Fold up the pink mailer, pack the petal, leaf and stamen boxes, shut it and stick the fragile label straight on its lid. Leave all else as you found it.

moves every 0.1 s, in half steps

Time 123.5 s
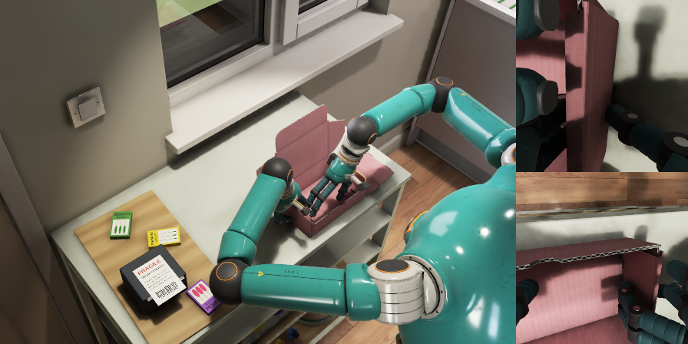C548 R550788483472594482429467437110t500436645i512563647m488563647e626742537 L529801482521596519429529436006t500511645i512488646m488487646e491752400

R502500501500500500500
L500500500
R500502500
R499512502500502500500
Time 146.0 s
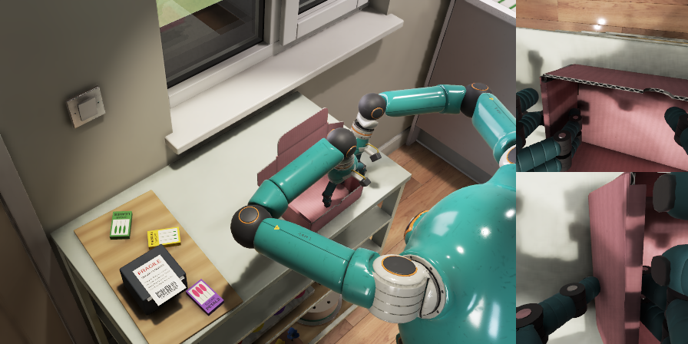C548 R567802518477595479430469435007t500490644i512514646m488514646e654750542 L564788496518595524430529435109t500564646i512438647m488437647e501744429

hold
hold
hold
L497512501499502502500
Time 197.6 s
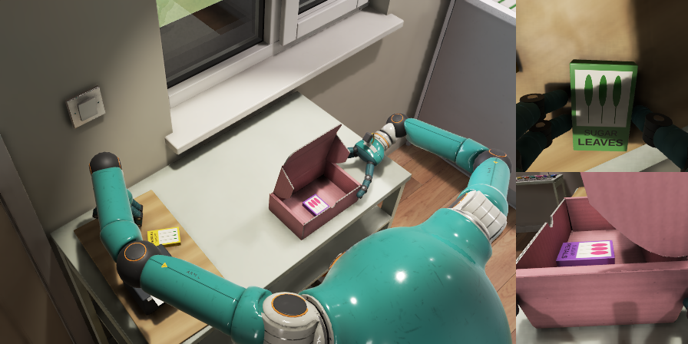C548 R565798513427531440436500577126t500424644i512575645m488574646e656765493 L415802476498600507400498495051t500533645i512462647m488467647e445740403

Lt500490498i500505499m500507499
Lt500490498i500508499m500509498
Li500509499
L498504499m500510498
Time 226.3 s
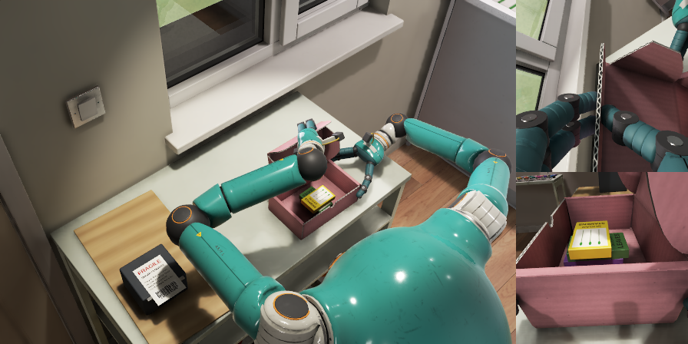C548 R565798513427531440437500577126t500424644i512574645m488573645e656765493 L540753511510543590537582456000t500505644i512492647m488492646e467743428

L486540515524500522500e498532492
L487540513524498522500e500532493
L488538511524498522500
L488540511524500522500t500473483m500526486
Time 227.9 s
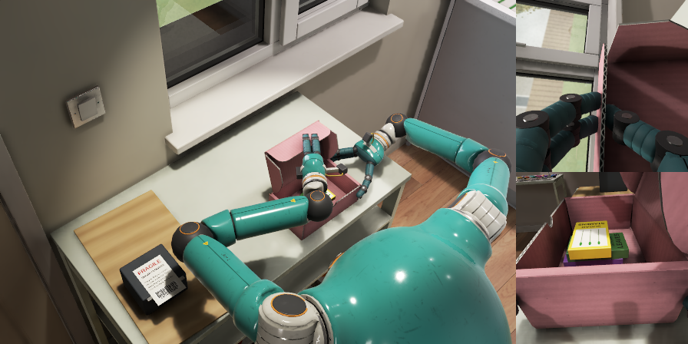C548 R565798513427531440436500577126t500424644i512574645m488573645e656765493 L541759509501512599511599488000t500506645i512493646m488492646e469756426

L530478465479500484500
L530480465479500484500e515486517
L527484465481500485500e515486517
L517490478487500491500
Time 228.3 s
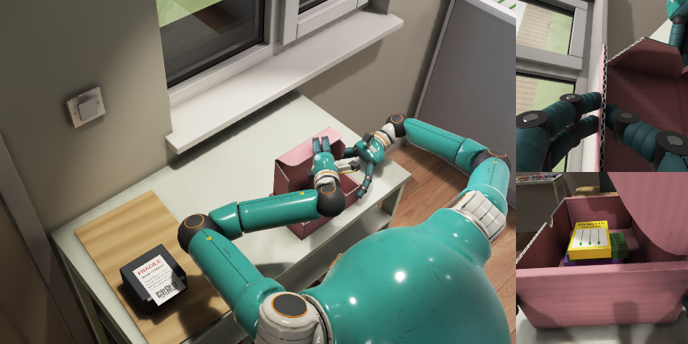C548 R565798513427531440436500577126t500424644i512574645m488573645e656765493 L547755502503525597521594474000t500507645i512493646m488493646e472753430

Lt500471481i500525486
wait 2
Lt500484492i500514494m500514494
Lt500501500i500501500m500501500
Lt500502500i500499500m500499500
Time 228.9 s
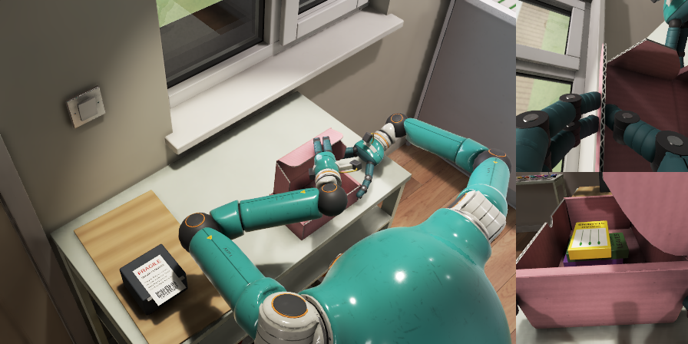C548 R565798513427531440436500577126t500424644i512574645m488573645e656765493 L547755502503527596522594473000t500507645i512493647m488492647e473753430

Lt500502500i500498500m500497500
Lt500502499i500496499m500497499
Lt500508499i500492499m500492499
Lt500516500i500484500m500485500
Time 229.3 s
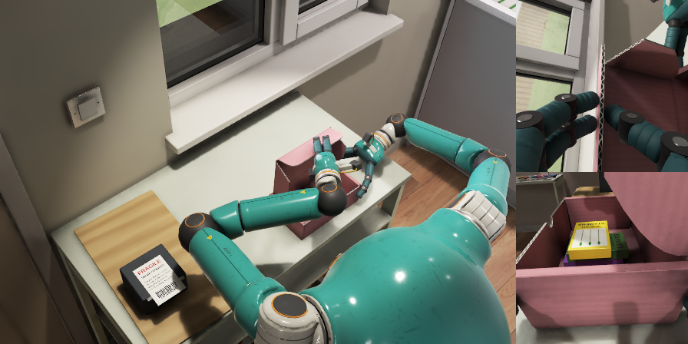C548 R565798513427531440436500577126t500424644i512574645m488573645e656765493 L547755502503527596522594473006t500512645i512488646m488488646e473753430

Lt500520500i500481500m500481500
hold
Lt500509500i500492500
Lm500497500
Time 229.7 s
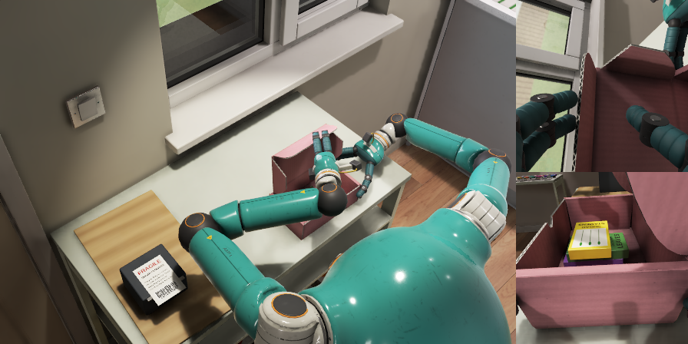C548 R565798513427531440436500577126t500424644i512574645m488573645e656765493 L547755502503527596522594473043t500531645i512470646m488470646e473753430

hold
hold
hold
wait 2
L507494493495502492500
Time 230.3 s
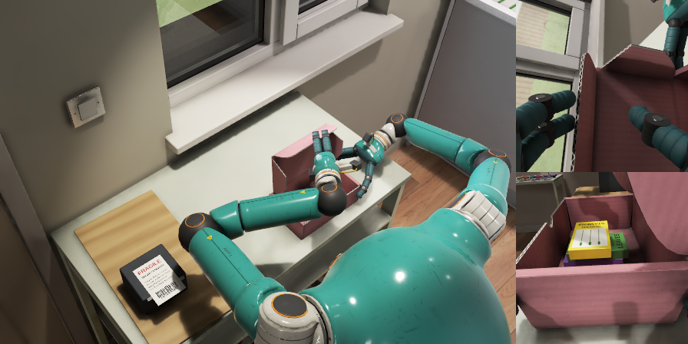C548 R565798513427531440436500577126t500424644i512574645m488573645e657765493 L547755501504527596522594473045t500532645i512470647m488469646e473753430

L518484479486506484500
L522474474479510477500
L518470479477510473500
L509472487477508473500
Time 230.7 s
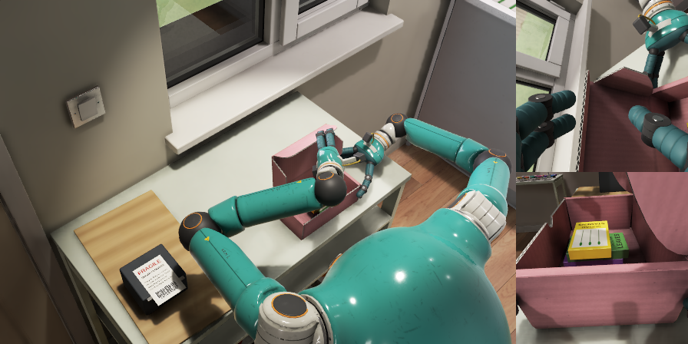C548 R565798513427531440436500577126t500424644i512574645m488573645e657765493 L552750496516540590536583457045t500532645i512470647m488469646e473752431

L501472498477506473500e489488495
L494472506477506473500
L492474509477508473500
L488478511475506472500
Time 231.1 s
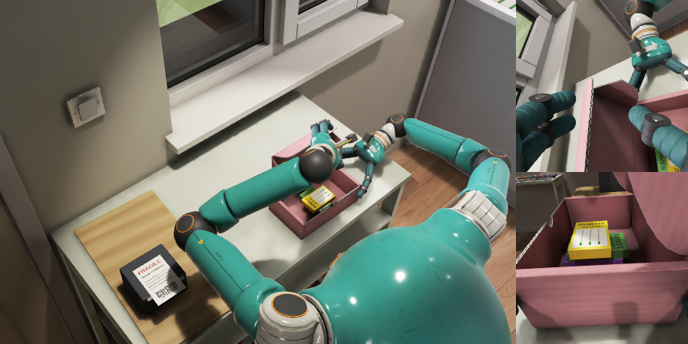C548 R565798513427531440436500577126t500424644i512574645m488573645e656765493 L551744497530551581549565442045t500532645i512470647m488469646e470750429

L486478515478506472500
L484482521478506472500
L479486525478504472500
L478490526479504470500
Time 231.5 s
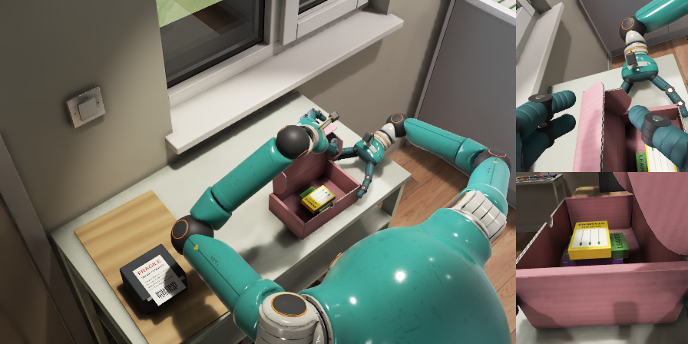C548 R565798513427531440436500577126t500424644i512574645m488573645e656765493 L547740502545555570558541430045t500532645i512470647m488469646e469751428

L476496527479504470500
L474502529481504471500
L475508531481502471500
L474516533479502470500
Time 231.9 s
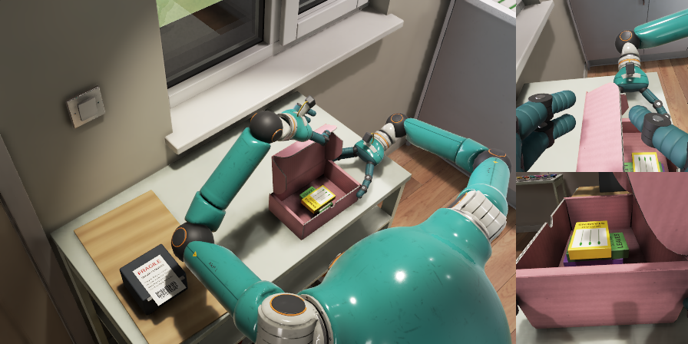C548 R565798513427531440436500577126t500424644i512574645m488573645e656765493 L542741508559553560563516424045t500532645i512470647m488469646e469755426

L471520534479502470500
L477518525485500476500
L491510511
hold
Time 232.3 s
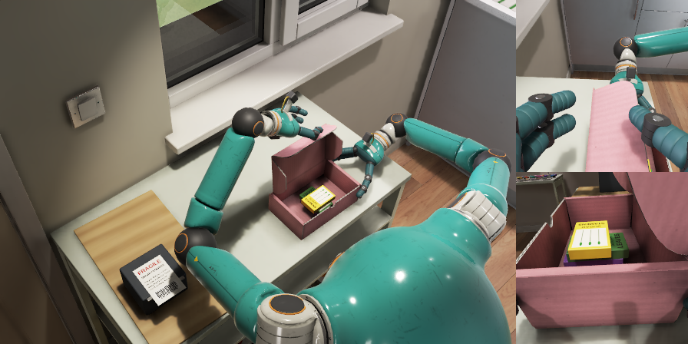C548 R565798513427531440436500577126t500424644i512574645m488573645e656765493 L538744512567550555564500423045t500532645i512470647m488469646e470759426

hold
hold
Le485482497
Le465458492
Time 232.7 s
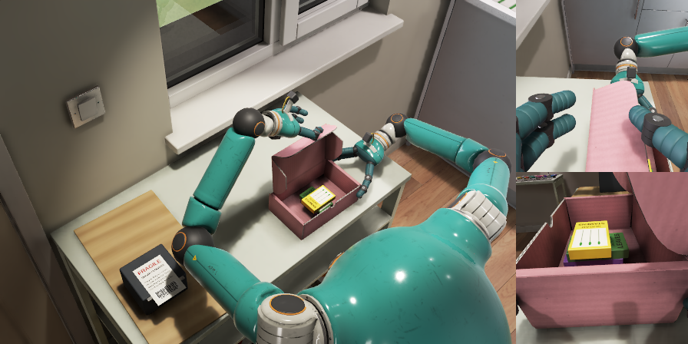C548 R565798513427531440436500577126t500424644i512574645m488573645e656765493 L538744512567550556564500423045t500532645i512470647m488469646e469758426

Le458444487
Le461438487
Le468436487
Le473436487
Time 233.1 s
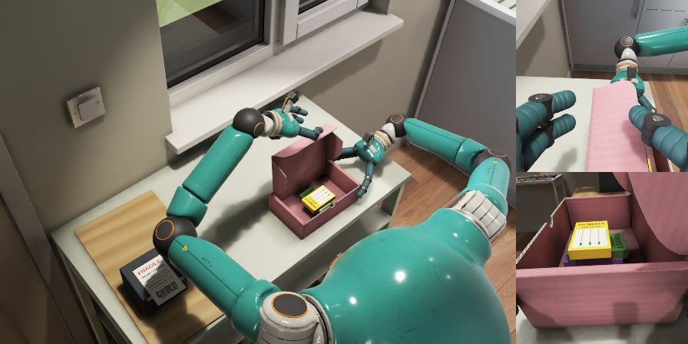C548 R565797513427531440436500577126t500424644i512574645m488573645e656765493 L538744512566550556564500423045t500532645i512470647m488469646e461745422

Le477434488
L500502500498500499500e483436489
Le488434490
Le492438490
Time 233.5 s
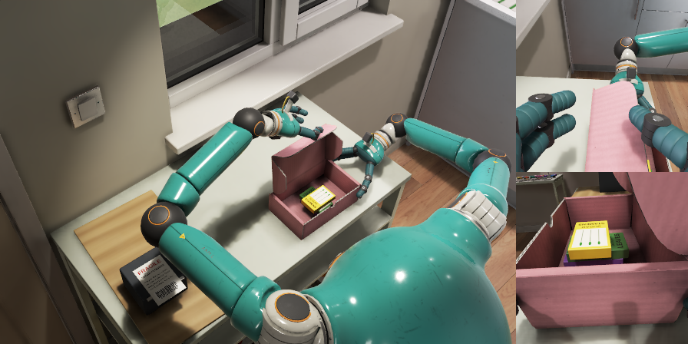C548 R565798513427531440436500577126t500424644i512574645m488573645e656765493 L538744512567550556564500423045t500532645i512470647m488469646e457730420

Rt500521507m500476506 Le497442493
Le500454496
hold
hold
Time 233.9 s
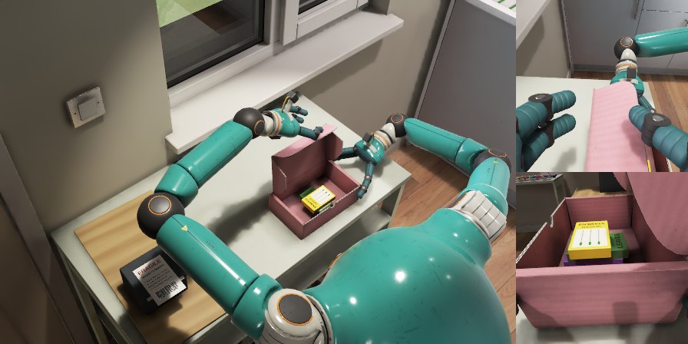C548 R565798513427531440436500577126t500423644i512574645m488573646e656765493 L538744512567550556564500423045t500532645i512470647m488469646e456721419

hold
hold
L503526495
L506552490
L512558484
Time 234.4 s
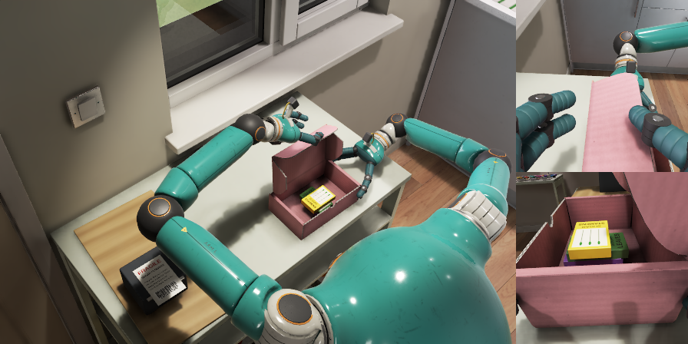C548 R565798513427531440436500577126t500423644i512574645m488573646e656765493 L539750511567550555564500423045t500532645i512470647m488469646e456724418

L521552475
L525546469502502501500e496494495
L526544467504500505500t500500501e498482496
L526542467507500507500e501478498
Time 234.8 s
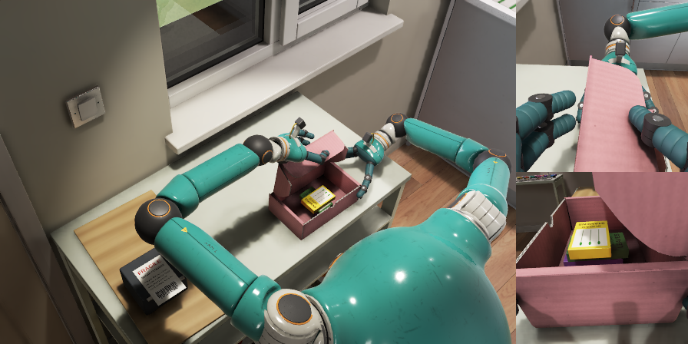C548 R565798513427531440436500577126t500423644i512574645m488573646e657765493 L544760505566550556564502423045t500532645i512470647m488469646e455723417

L526542467509500508500e502494501
L523534472516500515500e499524502
L521530475523500520500e496558500
L517524480526500522500e497570501
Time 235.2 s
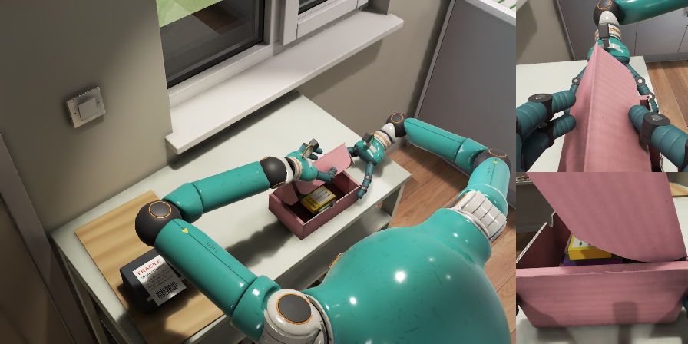C548 R565798513427531440436500577126t500423644i512574645m488573646e656765493 L550768498561549562562518424045t500532646i512470647m488469646e454728417

L514526483528500523500
L511528486528500523500
L509528489528498523500
L508532491528498523500t500501500
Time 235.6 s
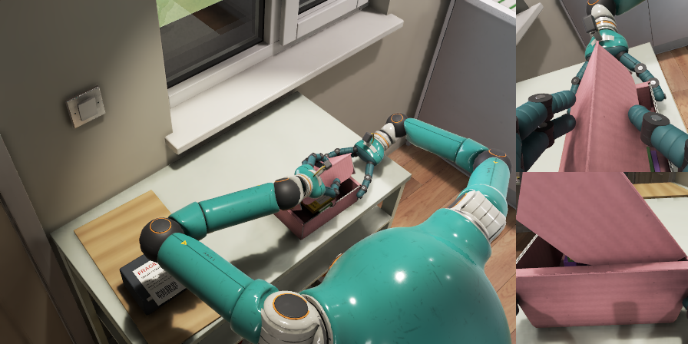C548 R565798513427531440436500577126t500423644i512574645m488573646e657765493 L553773495554545571557543430045t500532646i512470647m488469646e455742417

L507534493526498522500
L503536495516498515500
L502538497
L500528500e505520496
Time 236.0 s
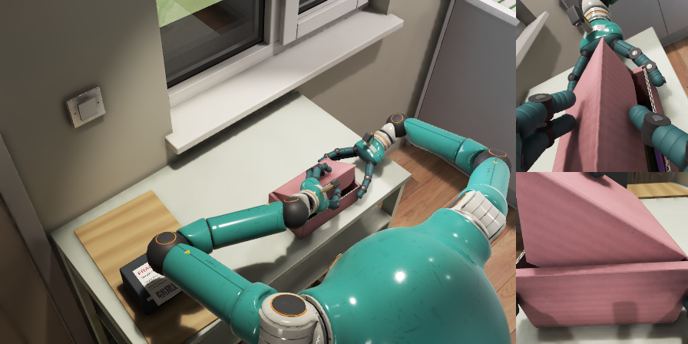C548 R565798513426531440437500577126t500423644i512574645m488573646e657765493 L554780493549541577552557436046t500532646i512470647m488469646e457753417

Lt500500499e501506498
hold
hold
Lt500499500
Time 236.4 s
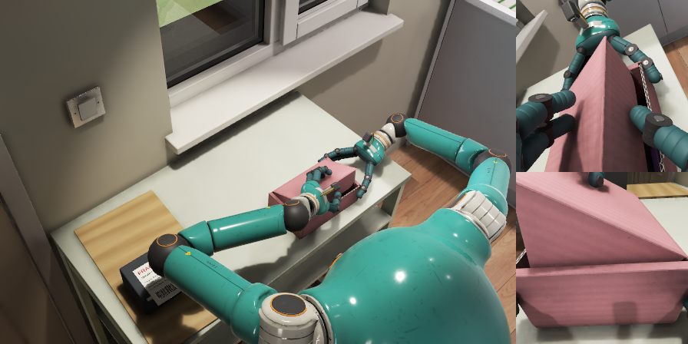C548 R565798513426531440437500577126t500423644i512574645m488573646e657765493 L555782493549541577552557436047t500533645i512470647m488469646e457754417

L498502503500500500500t500501500m500499500
L500504496493500496500t500497500i500503500m500502500
L506506487490500494500t500494499i500505499m500505499
L515506481t500490498i500508498m500509498
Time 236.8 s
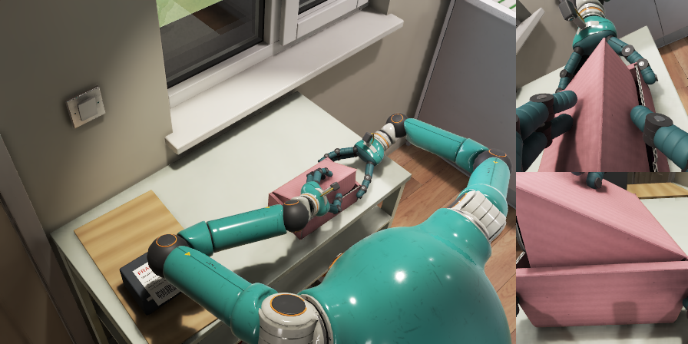C548 R565798513426531440437500577126t500423644i512574645m488573646e657765493 L555782491550543575554553434047t500533645i512472646m488466647e457754416

L520508477498502499500m500512498
L520512477498502499500t500494499m500512498e507514500
Rt500523507i500488504m500479505 L516520479495500497500t500504502i500493502m500503500e506516499
L510528488494500494500t500507502i500492502e503522495
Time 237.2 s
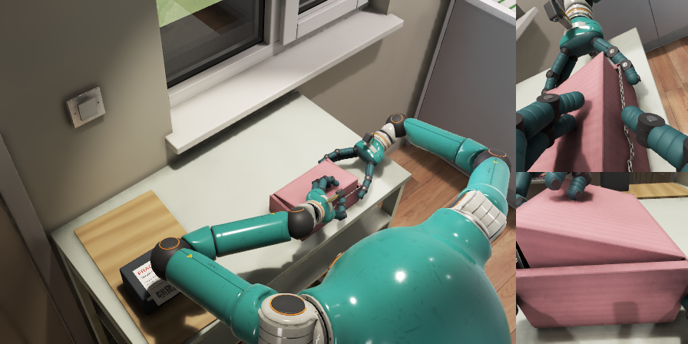C548 R565798513427531439436500577126t500422644i512573645m488572646e656765493 L559785487551543574554551433036t500526644i512476645m488469646e459757416

L507532493493500493500e503524492
L502528497
L500522500m500504500
Lm500505500
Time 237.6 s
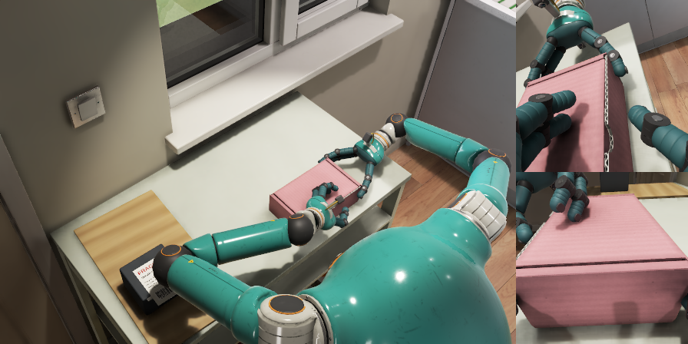C548 R565798513427531439436500577126t500422644i512573645m488572646e656765493 L560791486552544573556547432047t500532645i512470647m488465647e459762415

L500504500m500506500
Lm500507499
Lm500508499
Rt500515505i500492503m500486504 L499496497t500494500i500505500m500509499
Rt500503501i500498501m500497501 L496480488t500489500m500513499
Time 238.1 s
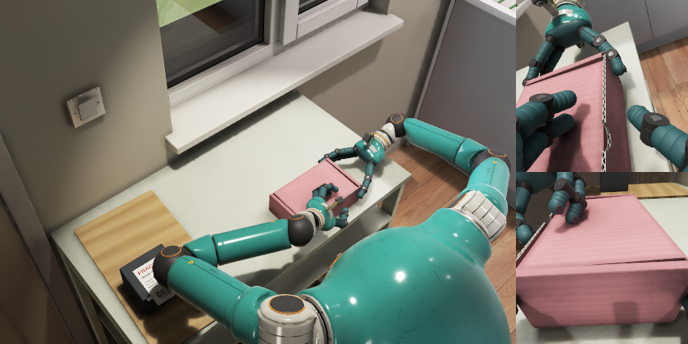C548 R565798513427531439436500577126t500422644i512574645m488573646e656765493 L560790485552544573555547432041t500529645i512471647m488470647e459762414

Rt500499500i500501500m500501500 L490464482498498499500t500495500i500505500m500512500
Rt500498499i500502500m500502500 L485452486t500495500i500505500m500505500
Rt500498499i500503500m500503500 L479452489498496503500t500497500i500505500m500503500
Rt500497498i500506498m500506498 L463466491495492516500t500498500i500501500e483434508
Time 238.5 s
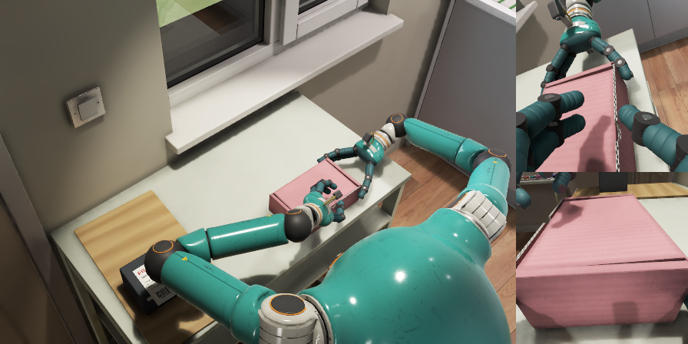C548 R565798513427531440436500577126t500419642i512578645m488576645e656765493 L555781482550546574556547432027t500523645i512477647m488478647e456755414

R503492502t500492494i500510494m500510494 L452478493491486525500t500492497i500505498m500507498
R511468509t500495496i500508495m500507495 L448484493488484530500t500499500i500501500m500501500
R519448515t500498498i500504497m500504497 L449486491488484530500t500495499i500505499m500504499
R525440516t500501501i500500499 L449486491488484530500t500503502i500500501m500498501
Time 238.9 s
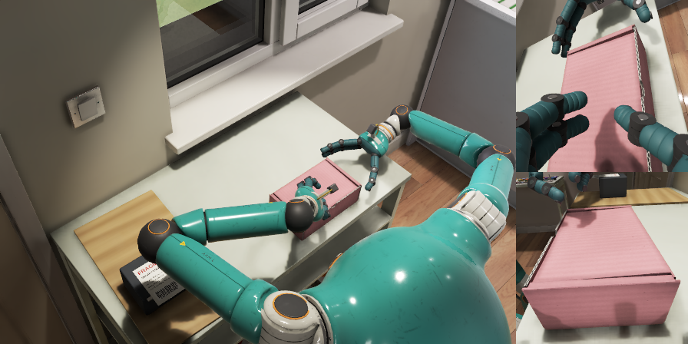C548 R568790515427531440437500577126t500414638i512585640m488584641e658761493 L543778480529561574553554435020t500518645i512480646m488482646e454740416

R526446515501502498500i500499500e517480496 L449484491488484530500t500502501e507432512
R524462511508506488500i500499501e527472491 L449484494488484530500t500503501e510432511
R522476507515512481500 L449486494488484530500e510442511
R518482505518516476500 L449486494488486530500e511450509
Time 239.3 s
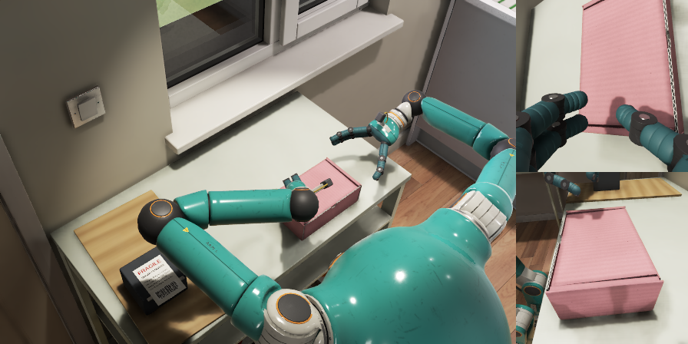C548 R573782518427543448442500581126t500415639i512584641m488584640e664754492 L531774478505572570548559435024t500521646i512480647m488480647e456726419

R519484503518516476500 L449484494488486530500e513452509
R521486504520516477500 L450486492489484528500e518454509
R522488502521516475500 L450488492489484528500e518462509
R522490502519516474500 L449490494488484530500e515468510
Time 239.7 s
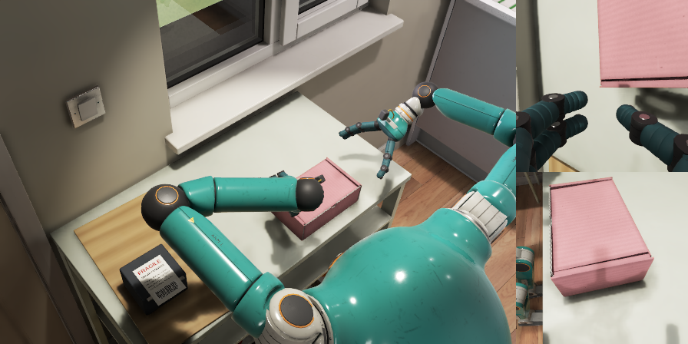C548 R578779519431564465452497588126t500415639i512584641m488584640e672737488 L519772476481576562542564435024t500521646i512480647m488480647e458717420

R522490502518518476500 L449490494488484530500e517474511
R521488504518518476500 L449490494488484530500e515474510
R519488503519516474500 L445492493489484528500e513478506
R519490500519514474500 L434496491488486526500e502482494
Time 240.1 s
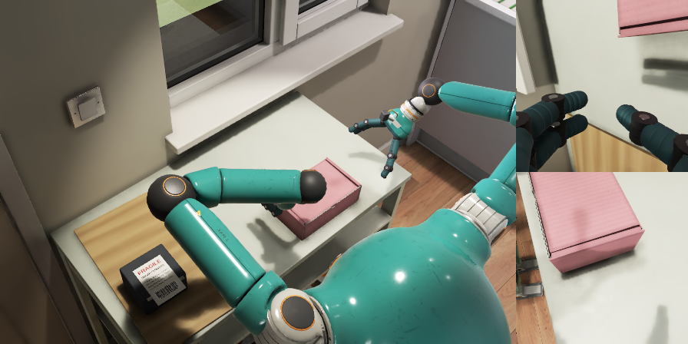C548 R583777520442580484463491593126t500415639i512584641m488584640e674718484 L507770474457574551536566434024t500521646i512480647m488480647e462711422

R521488501520516477500 L422494488490488522500e484484478
R522492502518516476500 L412500486493488519500e468494465
R518492502517514478500 L405502484494490517500e467498460
R509494501 L404504486493490519500e465498458
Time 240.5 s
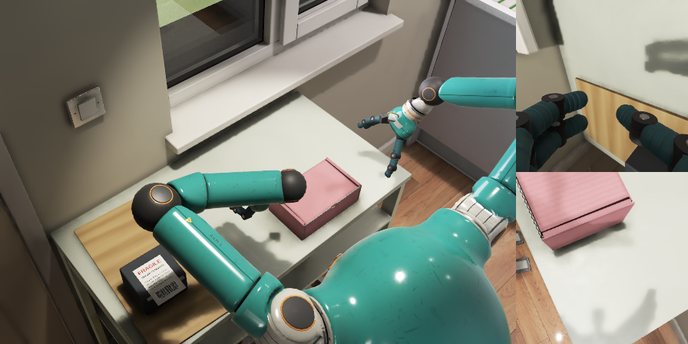C548 R587776521455589501472484595126t500415639i512584641m488584640e669698478 L486769470443570543531567433024t500521646i512480647m488480647e456709415

R503498499502502497500e499494497 L404506486493490519500e469498459
L404508486494492517500e472502458
L404506486494492517500e473500457
R500502500 L404508483494490517500e475504460
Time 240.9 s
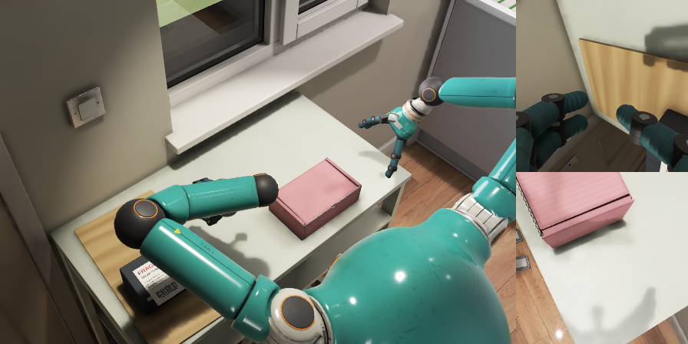C548 R587776521455589501472484595126t500415639i512584641m488584640e669697477 L465771467431563534527567431024t500521646i512480647m488480647e449709405

L418504488495492516500e481502466
L454506494496496509500
hold
hold
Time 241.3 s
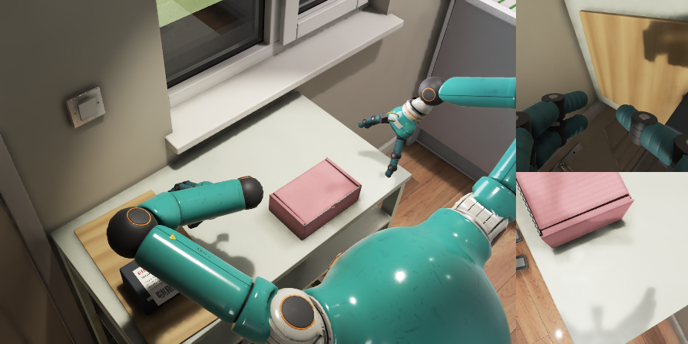C548 R587776521455589501472484595126t500415639i512584641m488584640e669698478 L456771466426560531525567430024t500521646i512480647m488480647e447710400

hold
hold
hold
B496499506
B488495520
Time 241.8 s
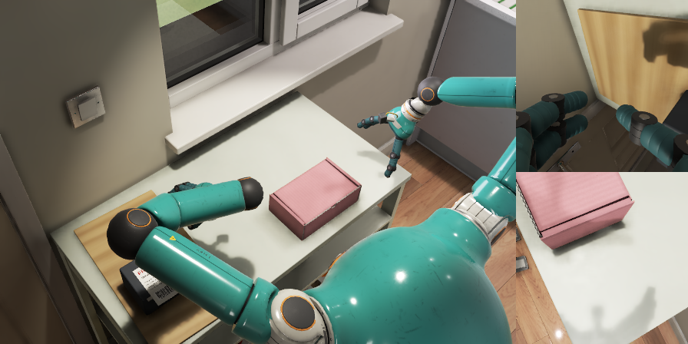C548 R586776520455589500470485594126t500415639i512584641m488584640e669698478 L455772463426560530526567430024t500521646i512480647m488480647e447710399

L502498497 B479490537
B470486551
B465484561
B463483564
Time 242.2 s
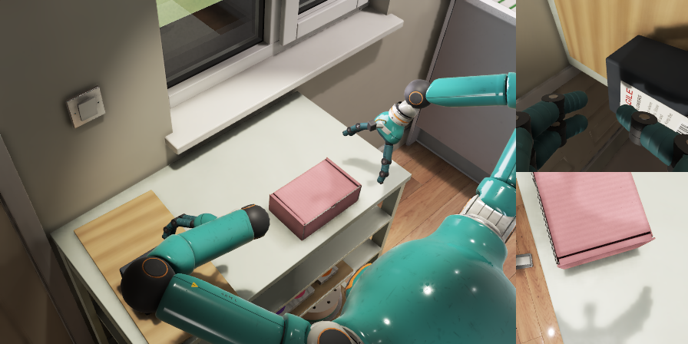C548 R577776512455589493455484588126t500415639i512584641m488584640e666698484 L457771435422560518537567436024t500521646i512480647m488480647e457710374

B465483562
B469485554
B476489542
B486494525
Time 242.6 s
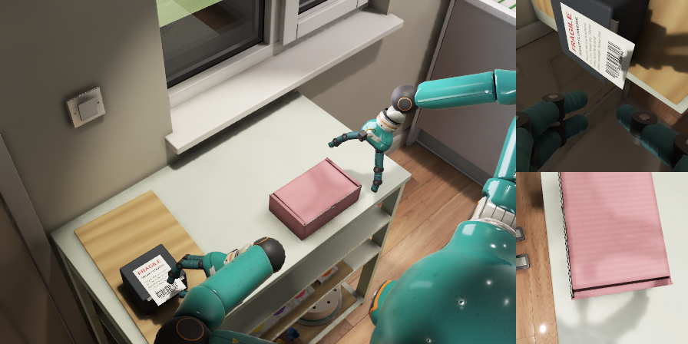C548 R569776504457589487443484580126t500415639i512584641m488584640e661698489 L463771409420560506546567442024t500521646i512480647m488480647e473710346

hold
hold
hold
hold
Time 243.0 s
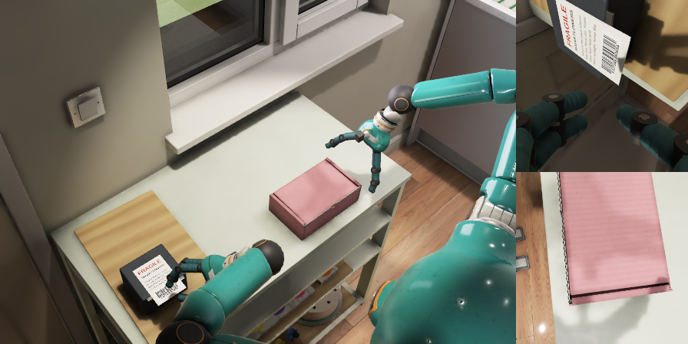C548 R568776504457589486442484580126t500415639i512584641m488584640e660698490 L462772409420560505547567442024t500521646i512480647m488480647e475710344

hold
hold
hold
L501528498t500501500i500499500m500498500
